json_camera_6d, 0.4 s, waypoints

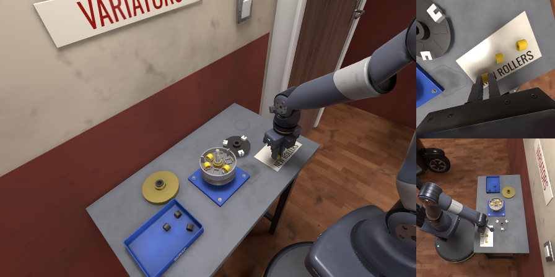R 240 56 766, 6 70 71, 88 -38 30, 14. Camera 631, -6 -70 -71
{"arm": {"position": [0.240, 0.056, 0.766], "rotation": [-0.479, -0.603, 0.639, 0.876, -0.376, 0.302], "gripper": 0.014}}

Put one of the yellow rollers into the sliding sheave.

{"arm": {"position": [0.197, 0.022, 0.704], "rotation": [-0.890, -0.285, 0.356, 0.454, -0.620, 0.640], "gripper": 0.000}}
